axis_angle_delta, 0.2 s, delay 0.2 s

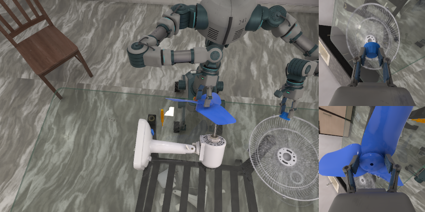R 472 -118 313, 63 -11 -76, -74 -36 -56, 67. L 498 270 279, 57 6 -82, -71 -46 -53, 33. Base. Camera 939 -269 1204, -44 -5 -90, -5 100 -2

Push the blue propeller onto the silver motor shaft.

right position: 1.5 6.5 -3.6; rotation: 0.07 -0.26 0.96 8.3; gripper: 5.8
left position: 0.0 0.1 0.0; rotation: -0.51 -0.53 -0.68 0.1; gripper: 2.3
base: 0.0 0.0 0.0
